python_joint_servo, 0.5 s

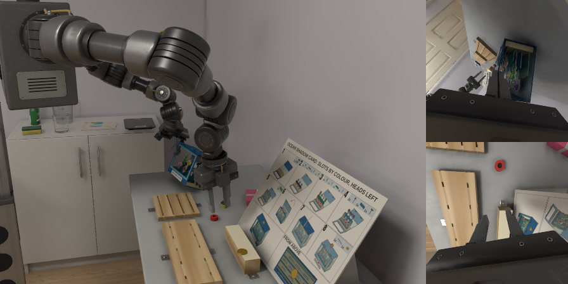R joints 88 65 -123 108 -49 -15 37, 433 -446 105, 14 3 -99, 99 2 14, 38. L joints 59 22 -85 67 -48 31 56, 508 18 107, -24 -82 -52, 90 0 -43, 1. Torso joints 875. Base. Camera -68 -1323 602, 46 84 -30, 88 -48 1
right.servo_j([1.535, 1.132, -2.143, 1.893, -0.862, -0.265, 0.651])
right.gripper.move(0.038)
left.servo_j([1.036, 0.382, -1.477, 1.168, -0.843, 0.547, 0.970])
left.gripper.move(0.001)
torso.move(0.875)
base.move(0.000, 0.000, 0.000)

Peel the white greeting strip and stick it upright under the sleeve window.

right.servo_j([1.528, 1.210, -2.143, 1.567, -0.935, -0.023, 0.423])
left.servo_j([1.021, 0.439, -1.536, 1.317, -0.734, 0.421, 0.703])
left.gripper.move(0.000)
